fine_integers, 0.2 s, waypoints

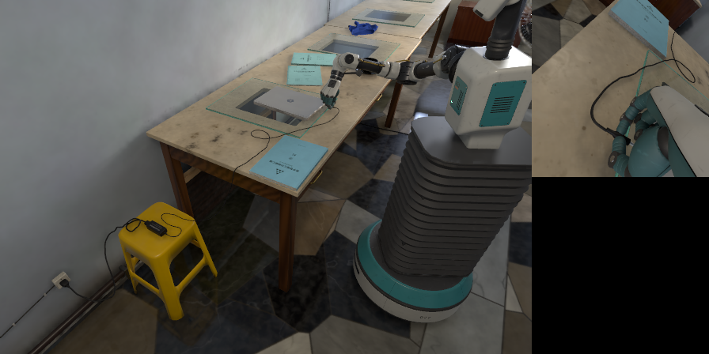R 454 -424 809, -1 0 -100, 51 86 0, 0, tips 18 37 106, 20 54 108, 6 45 63, -10 43 56, -22 42 51. Base. Camera 672 1032 1579, 6 -76 -65, -100 -7 -2
45445,-42361,80932,-8234,-30222,22,0,1804,3706,10620,1964,5423,10837,635,4547,6259,-1016,4324,5598,-2216,4212,5087,0,0,0

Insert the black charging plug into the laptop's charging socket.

44642,-45247,80711,-7514,-30346,-76,30,1853,4363,10363,2041,4626,10335,636,4507,6289,-1026,4332,5578,-2183,4214,5084,-3,-8,-3
